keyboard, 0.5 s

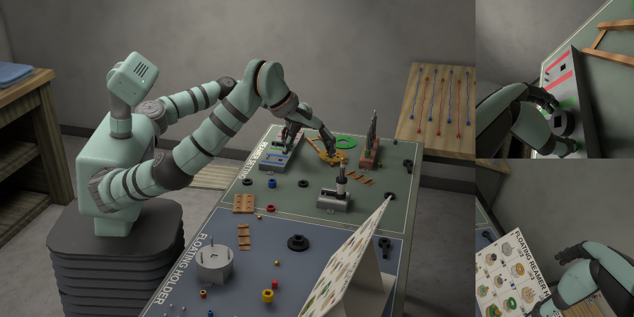R 138 586 1073, 0 100 0, 100 0 -9, 81, tips 13 -10 103, 18 89 104, 3 90 105. L 165 1014 1919, -16 99 -3, 22 1 -98, 52, tips 13 -7 104, 20 -74 105, 5 -70 105. Base. Camera 1952, -2 49 87, 100 3 0

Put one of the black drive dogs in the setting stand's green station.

L> d1 r21 z2 thumb 0 -1 0 index 1 4 0
